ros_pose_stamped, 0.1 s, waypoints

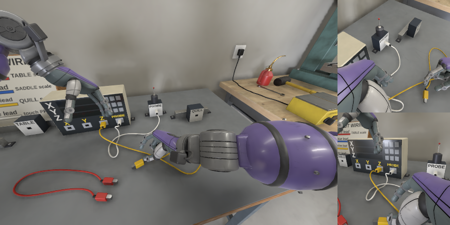R 412 125 55, -20 57 -79, 84 51 15, 3, tips 16 45 122, 21 87 125, 6 40 64, -10 38 58. L 439 286 174, -49 -36 -79, -87 25 42, 96, tips 15 12 123, 21 -106 124, 4 -106 125, -13 -107 122. Base. Camera 205 16 379, 80 15 -58, 19 -98 0
right_pose: {position: {x: 0.4122, y: 0.1250, z: 0.0545}, orientation: {x: -0.443, y: -0.837, z: -0.217, w: 0.237}}
right_gripper: {position: 0.0034}
right_thumb: {thumb_x: 0.0162, thumb_y: 0.0450, thumb_z: 0.1221}
right_index: {index_x: 0.0207, index_y: 0.0866, index_z: 0.1252}
right_middle: {middle_x: 0.0055, middle_y: 0.0401, middle_z: 0.0638}
right_ring: {ring_x: -0.0098, ring_y: 0.0379, ring_z: 0.0582}
left_pose: {position: {x: 0.4391, y: 0.2865, z: 0.1740}, orientation: {x: 0.610, y: -0.724, z: -0.020, w: 0.322}}
left_gripper: {position: 0.0960}
left_thumb: {thumb_x: 0.0150, thumb_y: 0.0120, thumb_z: 0.1231}
left_index: {index_x: 0.0211, index_y: -0.1057, index_z: 0.1242}
left_middle: {middle_x: 0.0040, middle_y: -0.1062, middle_z: 0.1253}
left_ring: {ring_x: -0.0125, ring_y: -0.1069, ring_z: 0.1215}
base: {forward: 0.0000, left: 0.0000, turn_left: 0.000}

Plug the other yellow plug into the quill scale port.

right_pose: {position: {x: 0.3998, y: 0.1392, z: 0.0233}, orientation: {x: -0.445, y: -0.835, z: -0.219, w: 0.237}}
right_gripper: {position: 0.0030}
right_thumb: {thumb_x: 0.0163, thumb_y: 0.0451, thumb_z: 0.1221}
right_index: {index_x: 0.0207, index_y: 0.0867, index_z: 0.1248}
right_middle: {middle_x: 0.0055, middle_y: 0.0402, middle_z: 0.0644}
right_ring: {ring_x: -0.0098, ring_y: 0.0379, ring_z: 0.0581}
left_pose: {position: {x: 0.4390, y: 0.2862, z: 0.1740}, orientation: {x: 0.610, y: -0.725, z: -0.017, w: 0.318}}
base: {forward: -0.0001, left: 0.0004, turn_left: 0.000}
